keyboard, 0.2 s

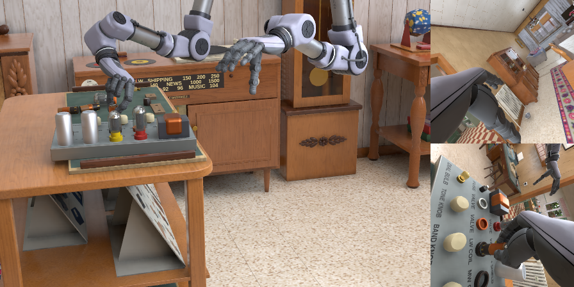R -290 455 1752, -24 89 -39, 85 0 -53, 14, tips 15 31 124, 21 58 124, 5 62 126, -12 43 56, -28 40 50. L 46 323 1490, -41 80 -43, 62 59 51, 96, tips 15 12 123, 26 -105 124, 5 -106 125, -16 -106 122, -40 -102 103. Base. Camera 573, -1 31 95, 100 2 0

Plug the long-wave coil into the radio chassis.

R> f7 s1 x14
